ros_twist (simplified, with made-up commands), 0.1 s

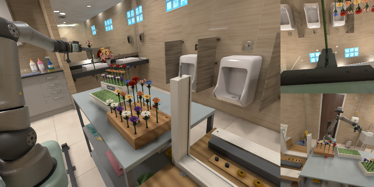R 491 447 551, 98 6 -21, -6 100 1, 5. Base. Camera 195 -580 566, 52 78 -35, 81 -58 -10

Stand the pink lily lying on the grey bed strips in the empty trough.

twist: {linear: {x: 0.069, y: 0.006, z: -0.119}, angular: {x: 0.00, y: 0.00, z: 0.00}}
gripper: {position: 0.000}
cmd_vel: {linear: {x: 0.000, y: 0.000}, angular: {z: 0.00}}
